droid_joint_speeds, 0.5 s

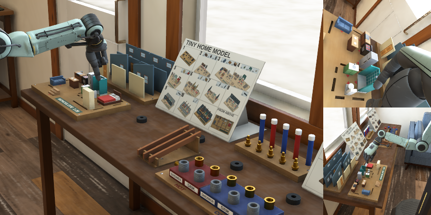R joints -54 9 92 35 -78 -72, 285 482 111, 11 14 -98, -54 84 6, 12, tips 19 35 149, 21 79 150, 8 52 89, -13 48 80. Torso joints 785. Base. Camera 1340 -1194 721, -39 85 -36, 91 42 2

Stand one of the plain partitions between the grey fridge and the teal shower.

[-0.28, 0.12, -0.15, -0.38, 0.45, 0.92, 0.96, 0.001, 0.012, -0.002, 0.000, -0.011, -0.002, -0.002, -0.001, 0.000, 0.000, -0.001, -0.001, 0.000, 0.000, 0.000, 0.000]
